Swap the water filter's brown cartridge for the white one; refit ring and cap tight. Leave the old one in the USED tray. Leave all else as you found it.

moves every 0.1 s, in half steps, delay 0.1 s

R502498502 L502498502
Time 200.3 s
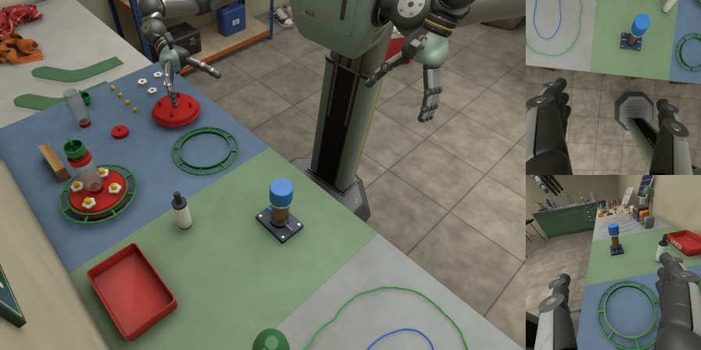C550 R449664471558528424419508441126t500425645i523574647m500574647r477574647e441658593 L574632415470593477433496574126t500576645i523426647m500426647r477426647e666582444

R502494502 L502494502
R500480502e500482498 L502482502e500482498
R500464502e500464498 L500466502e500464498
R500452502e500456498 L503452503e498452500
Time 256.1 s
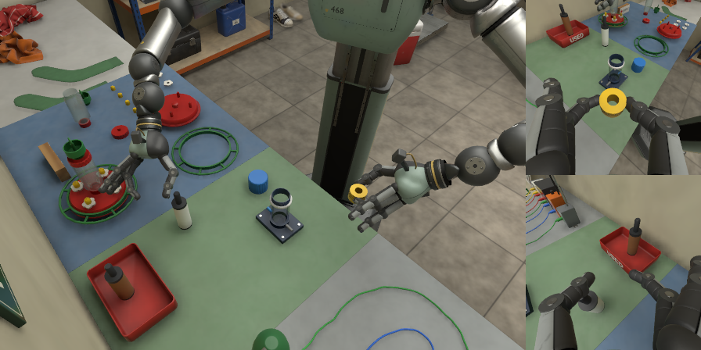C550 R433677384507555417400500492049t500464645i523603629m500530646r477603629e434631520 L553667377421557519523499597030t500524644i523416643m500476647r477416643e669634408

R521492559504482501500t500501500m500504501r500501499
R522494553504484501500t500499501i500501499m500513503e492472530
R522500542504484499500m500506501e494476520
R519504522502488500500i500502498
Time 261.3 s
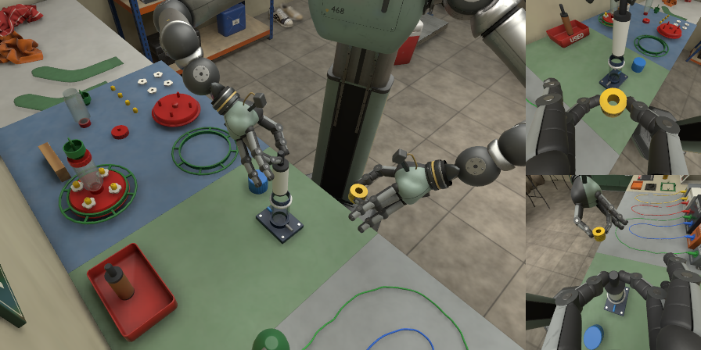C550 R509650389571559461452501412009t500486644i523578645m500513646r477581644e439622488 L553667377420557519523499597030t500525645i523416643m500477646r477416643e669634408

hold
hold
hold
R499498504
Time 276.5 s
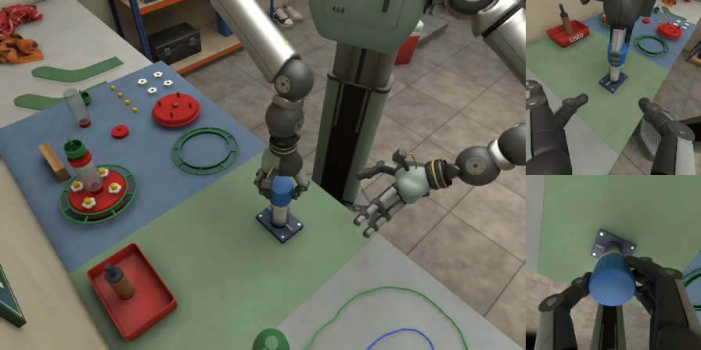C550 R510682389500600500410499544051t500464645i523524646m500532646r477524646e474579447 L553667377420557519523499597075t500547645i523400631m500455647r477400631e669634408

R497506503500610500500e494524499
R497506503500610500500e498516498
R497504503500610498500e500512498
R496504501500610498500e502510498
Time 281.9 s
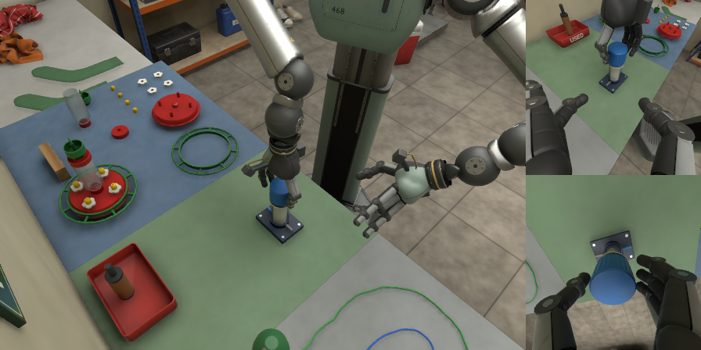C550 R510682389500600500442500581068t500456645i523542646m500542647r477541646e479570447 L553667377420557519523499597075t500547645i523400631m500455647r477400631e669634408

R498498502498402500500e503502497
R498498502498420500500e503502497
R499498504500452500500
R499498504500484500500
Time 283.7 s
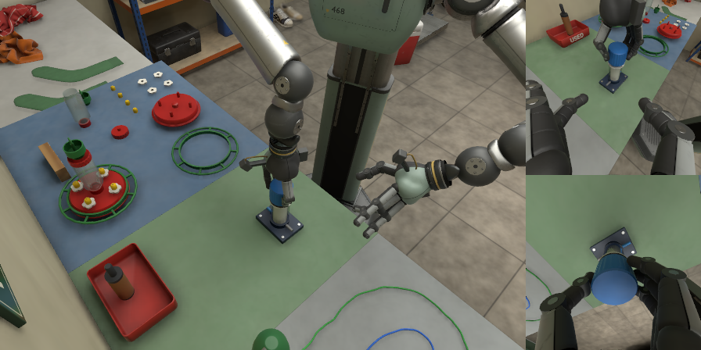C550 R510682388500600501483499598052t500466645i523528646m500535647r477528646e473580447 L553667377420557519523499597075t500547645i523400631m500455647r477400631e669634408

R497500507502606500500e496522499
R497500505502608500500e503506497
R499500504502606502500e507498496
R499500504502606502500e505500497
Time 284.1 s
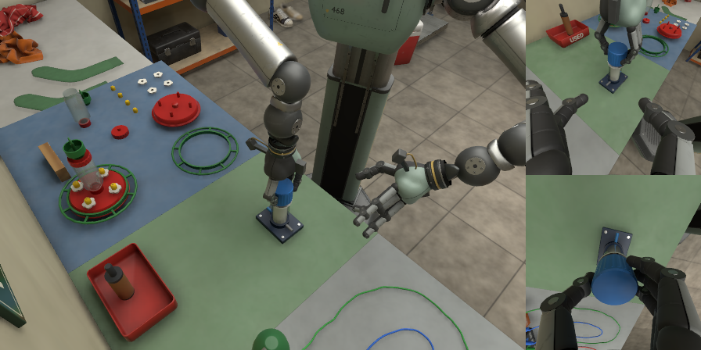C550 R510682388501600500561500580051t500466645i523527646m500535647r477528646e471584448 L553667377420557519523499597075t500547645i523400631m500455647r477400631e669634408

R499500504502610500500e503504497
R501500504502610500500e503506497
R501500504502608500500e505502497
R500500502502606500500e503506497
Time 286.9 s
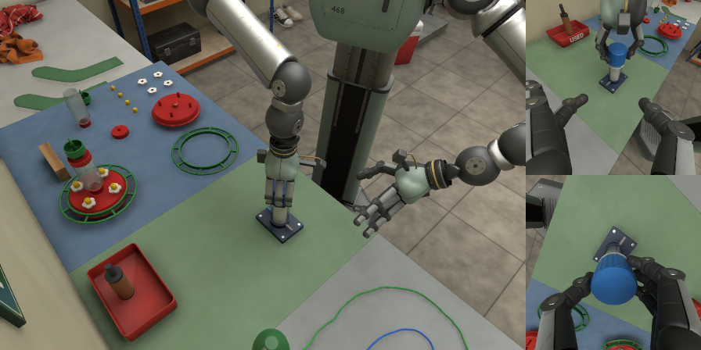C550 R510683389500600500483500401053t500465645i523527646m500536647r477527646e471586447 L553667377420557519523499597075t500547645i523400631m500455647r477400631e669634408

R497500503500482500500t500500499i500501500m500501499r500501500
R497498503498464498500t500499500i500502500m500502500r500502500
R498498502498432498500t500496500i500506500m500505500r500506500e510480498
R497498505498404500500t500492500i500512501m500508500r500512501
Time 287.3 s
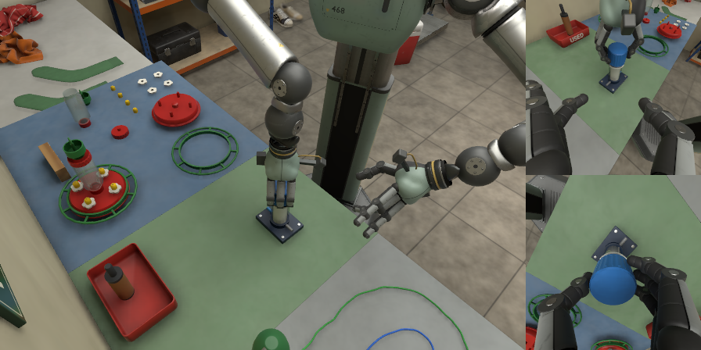C550 R510683389500600500497500400057t500462645i523529646m500537647r477529646e471584447 L553667377420557519523499597075t500547645i523400631m500455647r477400631e669634408

R499496504498392500500m500506500
R501498504500392500500t500496500m500503500
R501498504500390500500t500499500i500504500m500499500r500504500
R500498502498388498500t500501500
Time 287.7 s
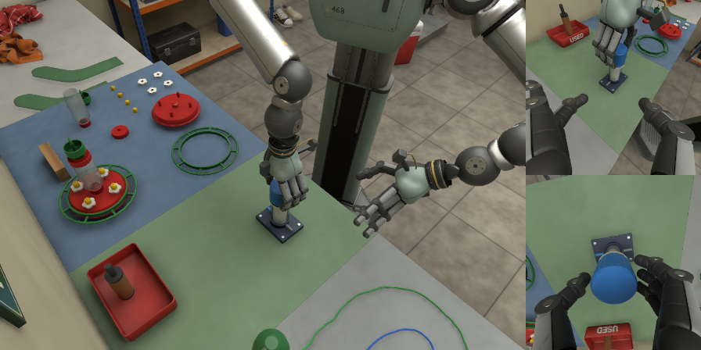C550 R510683389500600500567500426069t500456645i523539647m500543647r477539647e474579447 L553667377420557519523499597075t500547645i523400631m500455647r477400631e669634408

R500498502498390498500
R499498504498392498500
R499498504498390500500
R499498504498392500500e519488494
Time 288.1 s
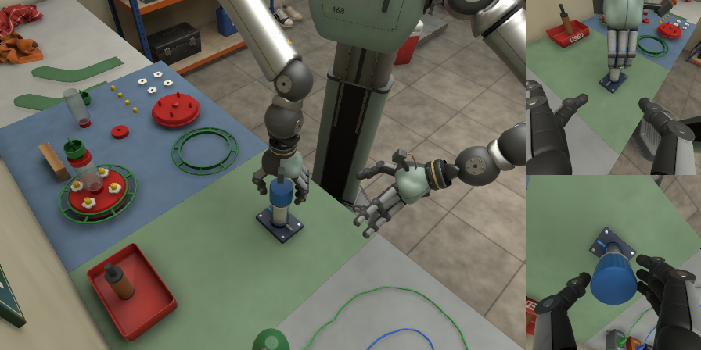C550 R510683389500600500600500501068t500457645i523541647m500542647r477541647e477573447 L553667377420557519523499597075t500547645i523400631m500455647r477400631e669634408

R500498502498390500500e509498496
R500498502500390498500e503504497
R498500502500392498500e502506498
R498500502498390498500e504498499
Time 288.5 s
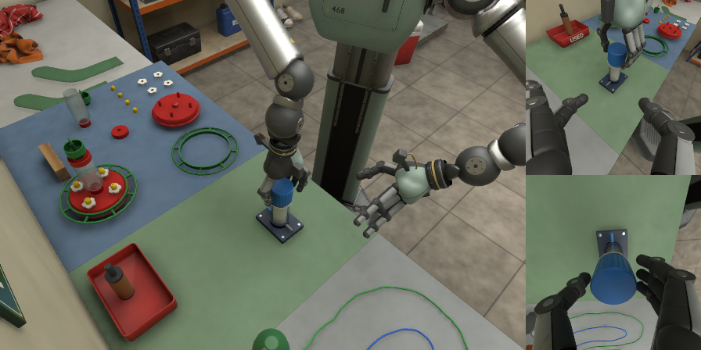C550 R510683389500600501567499575068t500457645i523541647m500542647r477541647e479571447 L553667377420557519523499597075t500547645i523400631m500455647r477400631e669634408

R499498504498390500500e505500497
R499496504498390500500e502504498
R498498502498392498500e500508498
R498500502498390498500e502506498
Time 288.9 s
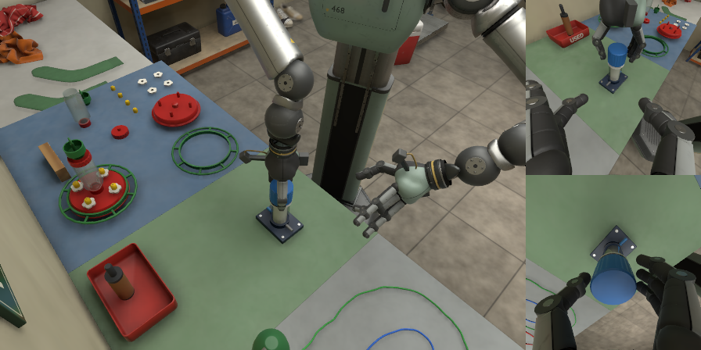C550 R510683389500600501490499600068t500457645i523541647m500542647r477541647e479571447 L553667377420557519523499597075t500547645i523400631m500455647r477400631e669634408

R499500504498392500500e503502497
R499498504498390500500e505500497
R501498504498400498500e505502497
R500498502498418498500e500508498
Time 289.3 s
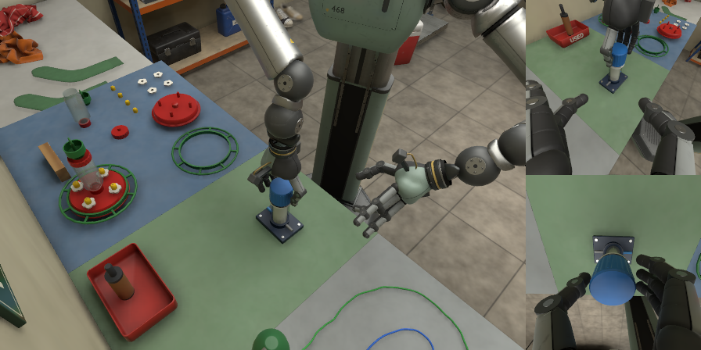C550 R510683389500600501420500560068t500457645i523541647m500542647r477541647e479571447 L553667377420557519523499597075t500547645i523400631m500455647r477400631e669634408

R498498502498452500500
R499498504500484500500
R499498504
hold
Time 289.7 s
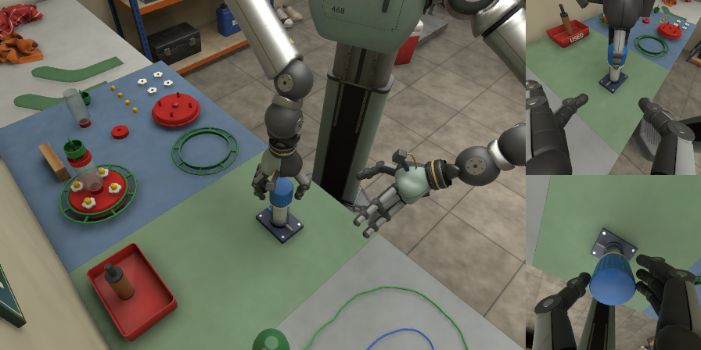C550 R510683389500600500403500524068t500457645i523541647m500542647r477541647e479571447 L553667377420557519523499597075t500547645i523400631m500455647r477400631e669634408

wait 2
Rt500504500i500497500m500497500r500496500
Rt500507500i500493500m500493500r500493500
Rt500510500i500490500m500490500r500490500
R498498502500508500500t500512500i500488500m500489500r500489500
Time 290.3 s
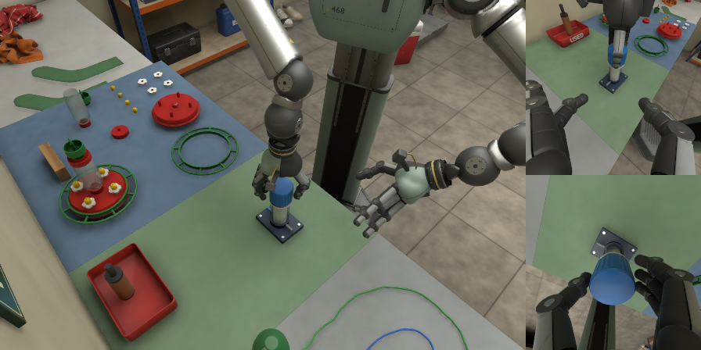C550 R510683389500600501403500525060t500460645i523537647m500538647r477537647e478571447 L553667377420557519523499597075t500547645i523400631m500455647r477400631e669634408

R498500502500546500500t500504500i500489500m500489500r500489500
R499500504500586500500t500505499i500500499m500498499r500500499
R499500504500604500500t500512497i500500499m500494498r500499499
R498500502502606500500t500518496i500498499m500492498r500498499
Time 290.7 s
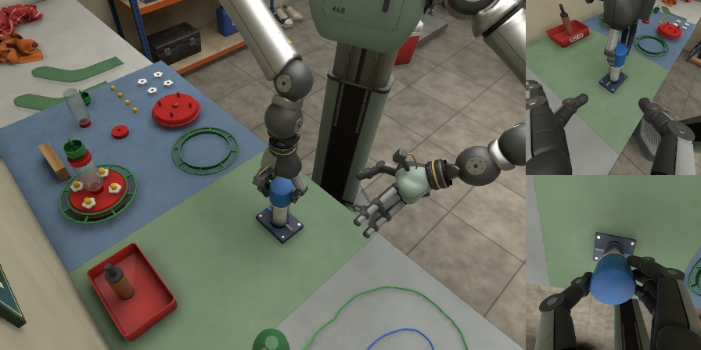C550 R510683389501600500423500564054t500463645i523529646m500535647r477529646e476574447 L553667377420557519523499597075t500547645i523400631m500455647r477400631e669634408

R497500503502606502500i500496499m500491498
R497500505502608502500t500518496i500493499m500486498r500493499
R497498507502608500500m500484498
R497500507502608500500
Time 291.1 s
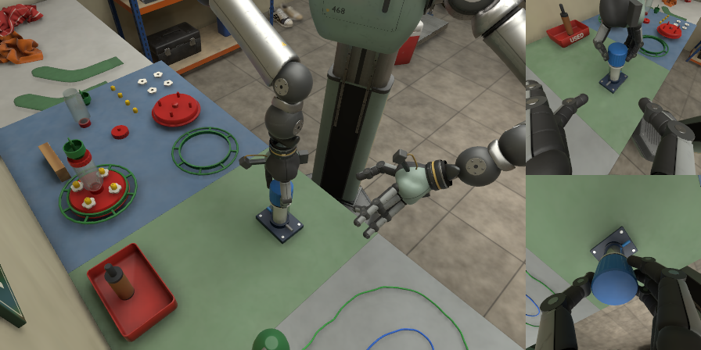C550 R510683388500600500493500600052t500466645i523528646m500536647r477528646e473581447 L553667377420557519523499597075t500547645i523400631m500455647r477400631e669634408

R497500505502606502500t500518496e502510498
R499500504502608502500m500485497
R499500504502608502500e505502497
R499500504502606500500e505500497
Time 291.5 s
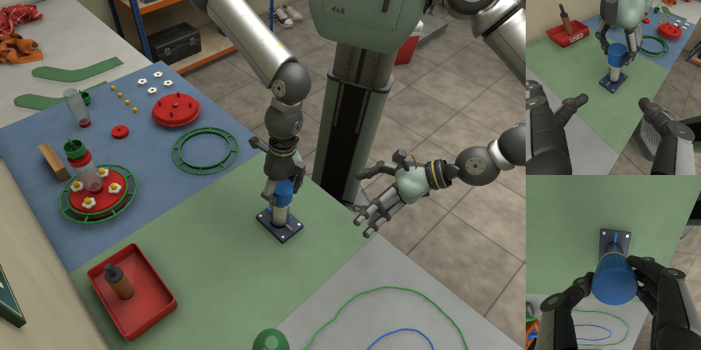C550 R510683388500600500569500573052t500466645i523528646m500536647r477528646e471585447 L553667377420557519523499597075t500547645i523400631m500455647r477400631e669634408

R501500504502606500500e505500497
R501500504502608500500e503504497
R501500504500608500500e503504497
R501500504500608500500e505500497
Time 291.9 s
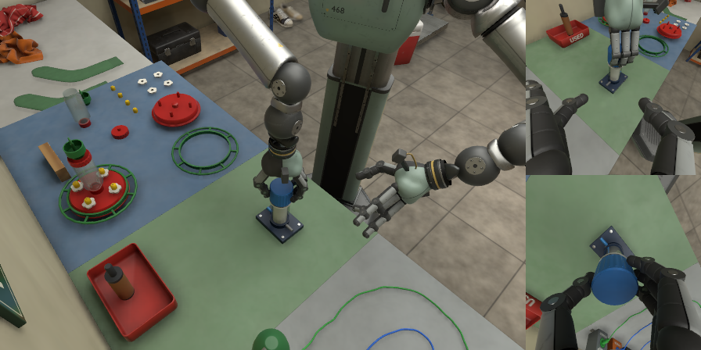C550 R510683389500600500600500501052t500466645i523528646m500536647r477528646e472585447 L553667377420557519523499597075t500547645i523400631m500455647r477400631e669634408

R501500504502610500500e505502497
R501500504502608500500e505502497
R501500504502606500500e502510498
R501500504500608500500e503504497
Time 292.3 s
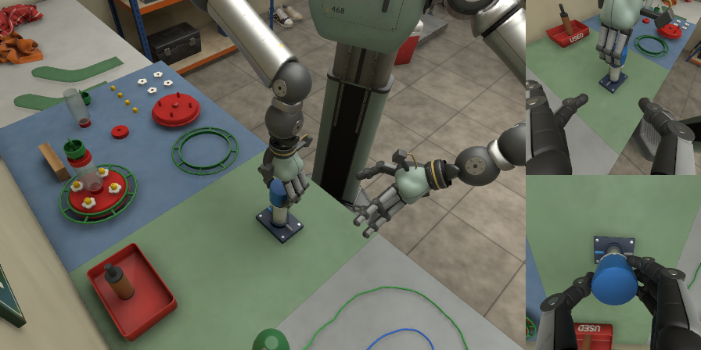C550 R510683389500600500569500428052t500466645i523528646m500536647r477528646e472584447 L553667377420557520523499597075t500547645i523400631m500455647r477400631e669634408

R501500504500608500500e503506497
R500498502502602500500e505502497
R500498502502578500500e505500497
R498500502500550500500
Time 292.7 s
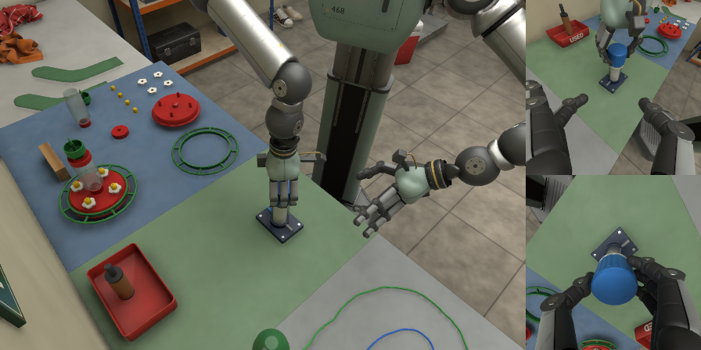C550 R510683389500600501499501400052t500466645i523527646m500535647r477528646e472585447 L553667377420557519523499597075t500547645i523400631m500455647r477400631e669634408

R499500504500524500500
hold
hold
Rt500513497i500496499m500488498r500496499
Rt500505500i500499500m500496500r500498500
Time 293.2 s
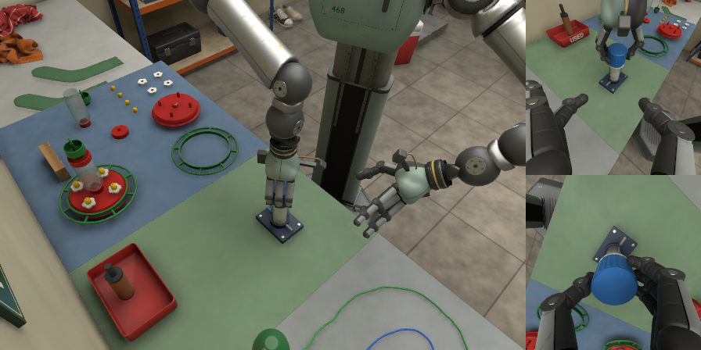C550 R510683389500600500483500401052t500466645i523528646m500536647r477528646e471585447 L553667377420557519523499597075t500547645i523400631m500455647r477400631e669634408

R498498502t500499500i500501500m500501500r500501500
R498498502500498500500
R497500503500484500500t500499500i500501500m500501500r500501500
R496500501500464498500i500501500m500501500r500501500
R498498500498432498500t500497500i500503500m500503500r500503500e510480498
R498498502498404500500t500493500i500509500m500506500r500509500
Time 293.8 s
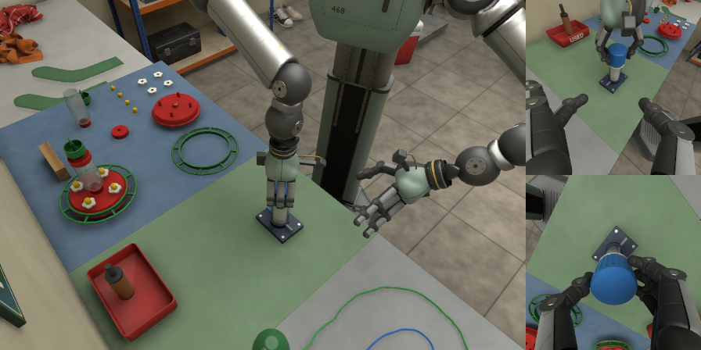C550 R510683389500600501497501400056t500464645i523529646m500537647r477529646e472585447 L553667377420557519523499597075t500547645i523400631m500455647r477400631e669634408

R498496502498392500500t500491499i500511500m500507499r500511500
R500498502498392498500t500494500m500504500
R498498502498392498500t500498500i500505500m500501500r500506501e521470495
R499498504498392500500i500503500m500499500
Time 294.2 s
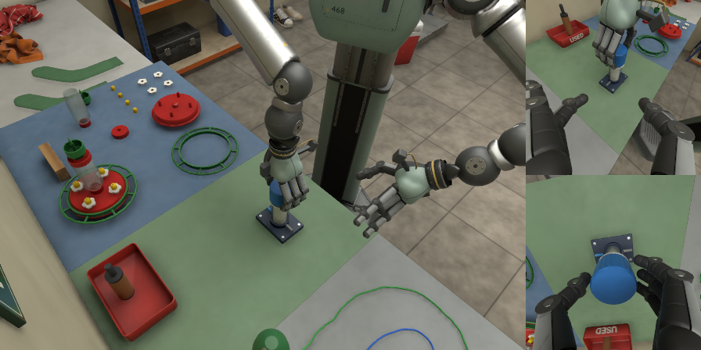C550 R510683389500600500568500427069t500457645i523539646m500543647r477539646e474579447 L553667377420557519523499597075t500547645i523400631m500455647r477400631e669634408

R499496504498390500500m500498500
R500498502500392498500
R500498502500390498500e514488497
R498498502498390500500e507500496
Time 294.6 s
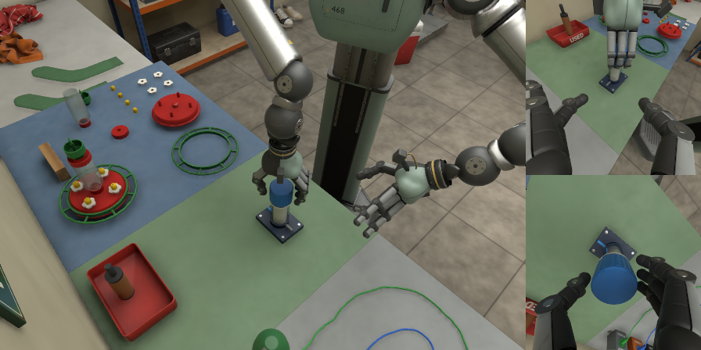C550 R510683389500600501600500500068t500457645i523541646m500542647r477542647e478572447 L553667377420557519523499597075t500547645i523400631m500455647r477400631e669634408

R499498504498390500500e504500499
R499500504498390498500e504498499
R499498504498392498500e502504498
R499498504498390500500e500506498
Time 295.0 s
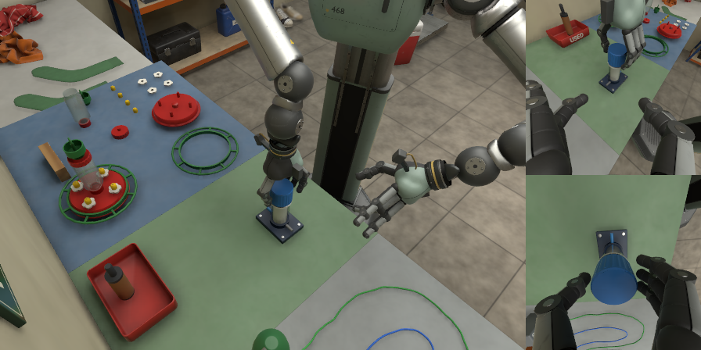C550 R510683389500600500567499574068t500457645i523541646m500542647r477542647e479571447 L553667377420557520523499597075t500547645i523400631m500455647r477400631e669634408

R498500502498390500500e503504497
R500500502498390498500e503504497
R500498502498390498500e503504497
R499498504498390500500e503502497
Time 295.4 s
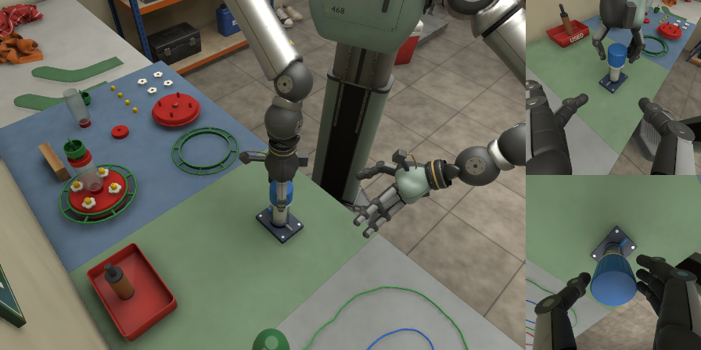C550 R510683389500600500491500600068t500457645i523541646m500542647r477542647e479571447 L553667377420557519523499597075t500547645i523400631m500455647r477400631e669634408

R499498504498390500500e505502497
R499498504498392500500e502506498
R498498502498390498500e500506498
R498498502500394498500e505500497
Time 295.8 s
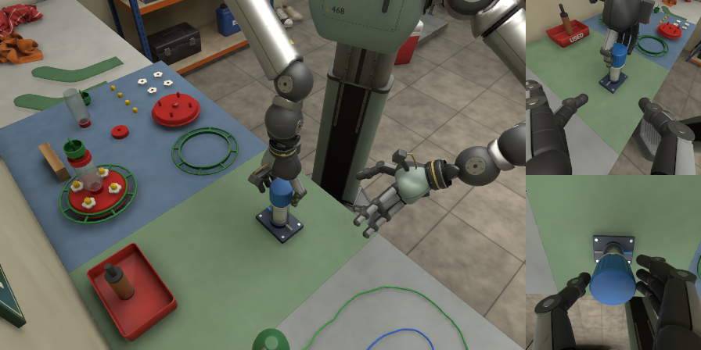C550 R510683389500600500420500560068t500457645i523541646m500542647r477542647e479571447 L553667377420557519523499597075t500547645i523400631m500455647r477400631e669634408

R498498502498402500500e505506495
R501498504498416500500
R499500504500450500500
R498498502
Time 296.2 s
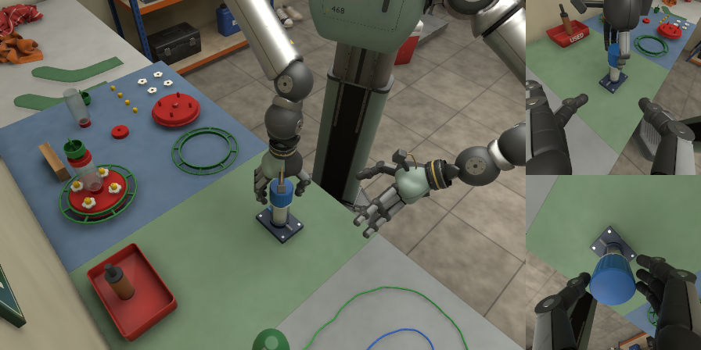C550 R510683389500600500400500491068t500457645i523541646m500542647r477542647e479571447 L553667377420557519523499597075t500547645i523400631m500455647r477400631e669634408

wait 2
Rt500502500i500498500m500498500r500498500
Rt500505500i500495500m500495500r500495500
Rt500509500i500491500m500492500r500492500
R499498504500506500500t500511500i500489500m500490500r500489500
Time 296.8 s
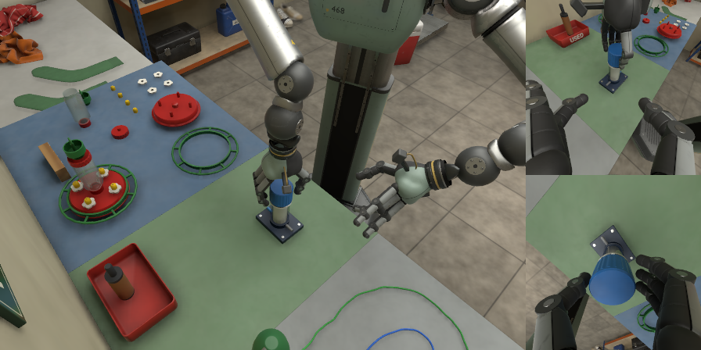C550 R510683389500600501401500484065t500458645i523540646m500540647r477540647e480570447 L553667377420557519523499597075t500547645i523400631m500455647r477400631e669634408

R499498504500542500500t500512500i500488500m500488500r500488500
R498500502500580500500t500505499i500499500m500498499r500498499
R497500503500598500500t500518496i500495499m500490498r500494498
R497500503500600500500t500530490i500490497m500483496r500489497
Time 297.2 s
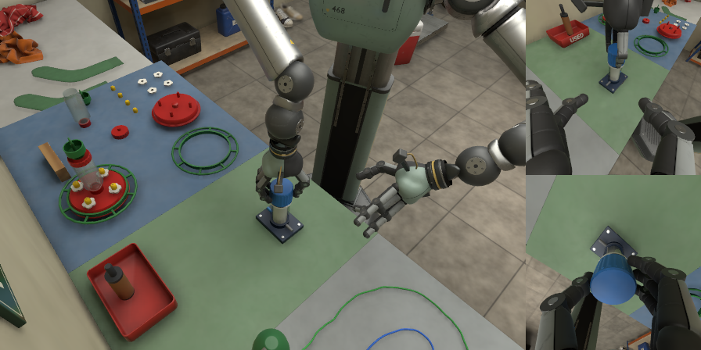C550 R510683389500600500401500515054t500464645i523529646m500535647r477529647e478573447 L553667377420557519523499597075t500547645i523400631m500455647r477400631e669634408

R497500503502600500500t500534487i500486496m500480495r500487496
R495500505502600502500t500536486i500485496m500475494r500484496
R495498505502600502500m500474494
R495498505500600500500
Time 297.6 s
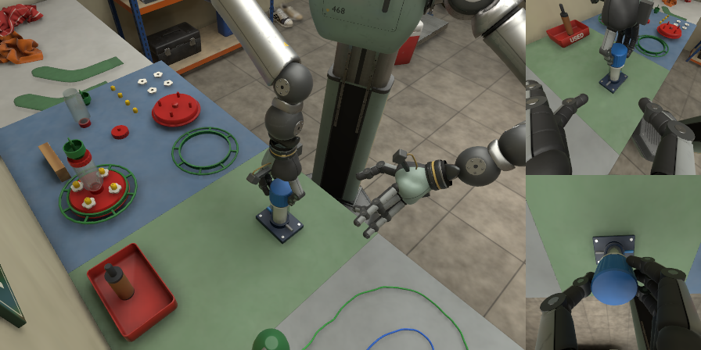C550 R510684388500600500438500579051t500467644i523527645m500536647r477527646e474580447 L553667377420557519523499597075t500547645i523400631m500455647r477400631e669634408

R495498505500602500500
R497498507502602502500e501522496
R497498507502602502500e503506497
R499498506502598500500e503504497
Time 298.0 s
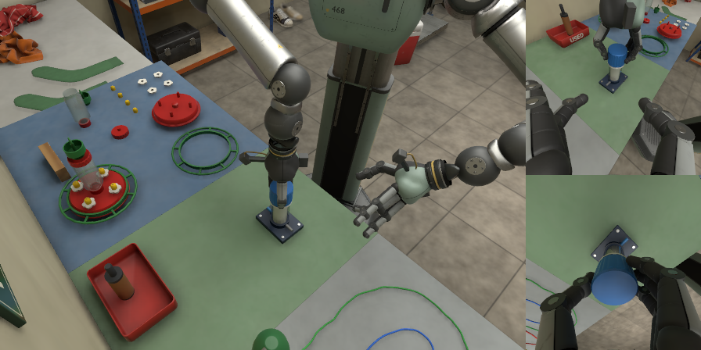C550 R510683388500600500510500599051t500467644i523527645m500536647r477527646e471585447 L553667377420557519523499597075t500547645i523400631m500455647r477400631e669634408

R499498506502598500500e505502497
R499500506502600500500e505502497
R501498506502598500500e505502497
R501498506502600500500e505500497
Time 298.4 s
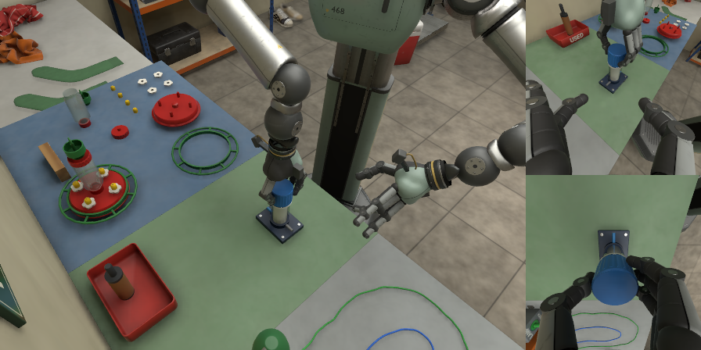C550 R510684388500600500576500565051t500467644i523527646m500536647r477528646e471585447 L553667377420557520523499597075t500547645i523400631m500455647r477400631e669634408

R501498506502600500500e505500497
R503498505502600500500e505500497
R503498505502600500500e503504497
R503498505502598500500e503506497
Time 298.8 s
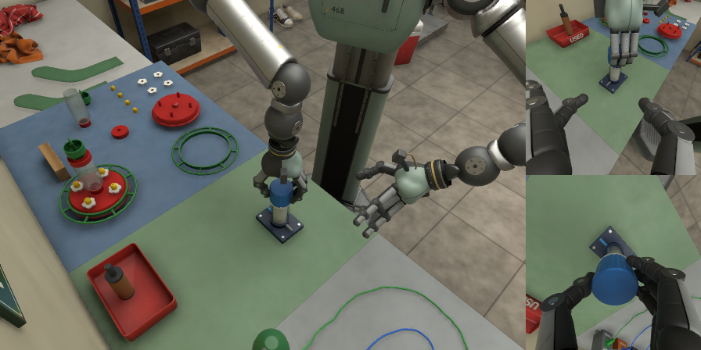C550 R510684389500600500600500495051t500467644i523527646m500536647r477527646e471585447 L553667377420557520523499597075t500547645i523400631m500455647r477400631e669634408

R503498503502590500500e505502497
R503498503502576500500
R503498503500560500500e503506497
R503498503500550498500e504492499
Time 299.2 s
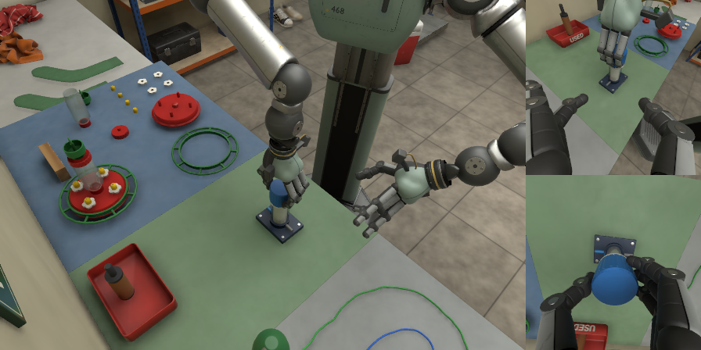C550 R510684389500600501576501435051t500467644i523527646m500536647r477528646e472586447 L553667377420557519523499597075t500547645i523400631m500455647r477400631e669634408

R503498503500538498500
R503498503500530500500
R502498502500526500500
R502498502500526500500
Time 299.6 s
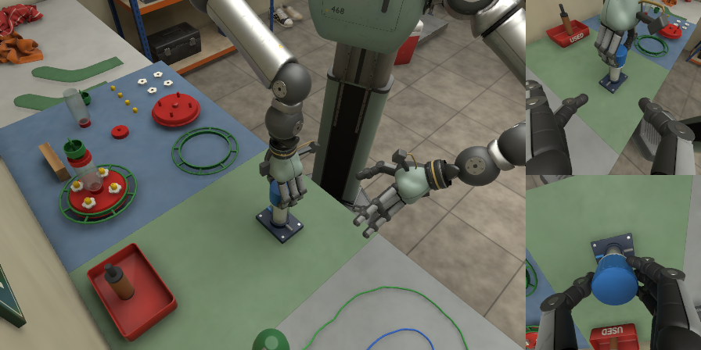C550 R510684389500600500553500415051t500467644i523527646m500536647r477528646e471585447 L553667377420557519523499597075t500547645i523400631m500455647r477400631e669634408

R500498502500528498500
R500498502500528498500e505498497
R500498502500520500500
R500498502500514500500e509492496
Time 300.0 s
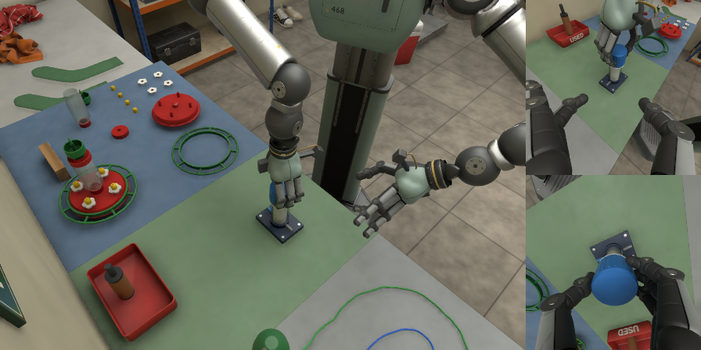C550 R510684389500600500535500406051t500467644i523526646m500535647r477528646e471586447 L553667377420557519523499597075t500547645i523400631m500455647r477400631e669634408

R498498502500500500500e505500497
R498498502i500489497r500482495e502508498
hold
hold
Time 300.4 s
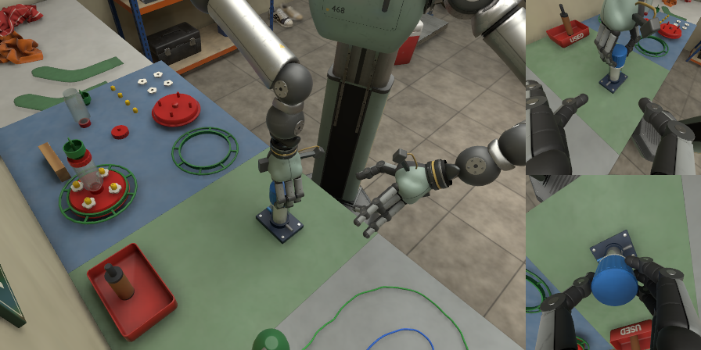C550 R510684389500600500535500406051t500467644i523525646m500535647r477528646e472585447 L553667377420557519523499597075t500547645i523400631m500455647r477400631e669634408

hold
R498498502500508500500
R498498502500514500500
hold
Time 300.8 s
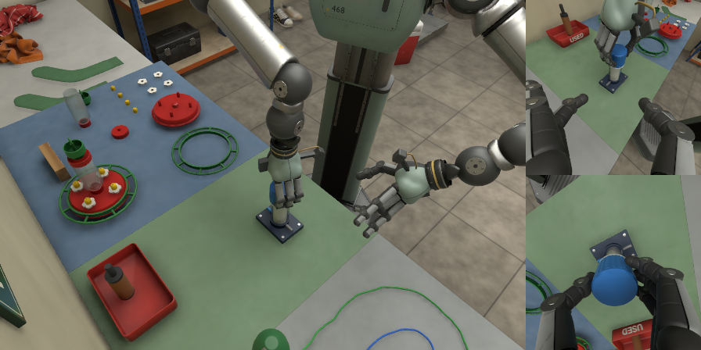C550 R510684389500600500531500405050t500467644i523525646m500535647r477528646e471585447 L553667377420557519523499597075t500547645i523400631m500455647r477400631e669634408

R498498502502506500500
hold
hold
Rt500526492i500492498m500480496r500487497
R498498502500506500500t500509498i500497499m500493499r500495499
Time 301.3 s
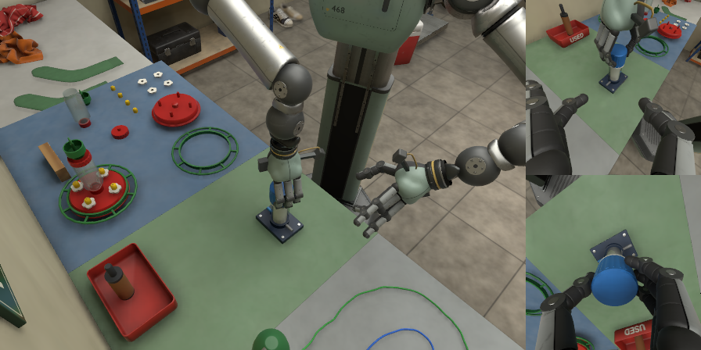C550 R510684389500600500530500405050t500467644i523525646m500535647r477528646e472586447 L553667377420557519523499597075t500547645i523400631m500455647r477400631e669634408

Rt500499500i500501500m500501500r500501500
R498498502500504500500
Ri500501500m500501500
R499494504t500500499i500501500m500501500r500501500
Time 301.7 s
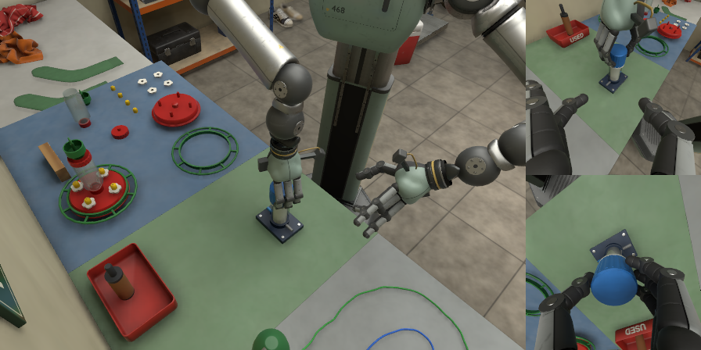C550 R510684389500600500529500404055t500464644i523526646m500537647r477530646e471586447 L553667377420557519523499597075t500547645i523400631m500455647r477400631e669634408

R499472504t500498500i500503500m500503500r500503500e508470500
R499446504500502498500t500494500i500510500m500507500r500509500e504450507
R494424511497500495500t500489500i500518500m500509500r500512500e482450522
R488416521493500487500t500487500i500518500m500510499r500513500e456458540
